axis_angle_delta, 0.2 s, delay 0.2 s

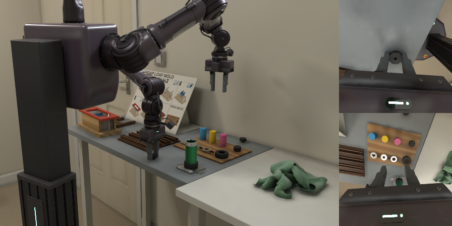R 542 -320 271, 0 0 -100, 0 -100 0, 43. L 303 -147 16, 0 0 -100, -100 9 0, 29. Base. Camera -869 -960 570, 82 51 -25, 53 -85 0

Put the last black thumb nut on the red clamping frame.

right position: 0.0 0.0 0.0
left position: 0.1 0.0 2.0; gripper: 0.0
base: 0.0 0.0 0.0
